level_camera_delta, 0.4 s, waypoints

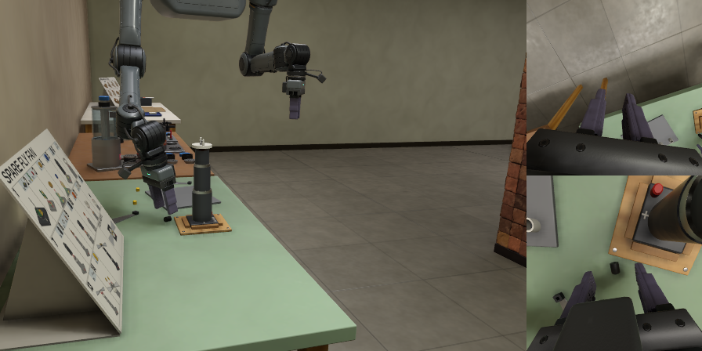R -263 391 1242, 16 97 15, 69 0 -73, 59. L 116 164 1632, 0 100 1, -25 0 -97, 27. Base. Camera 438, 1 23 97, 100 -3 0

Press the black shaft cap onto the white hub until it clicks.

R501531500500500500465 L500500500 B500500500
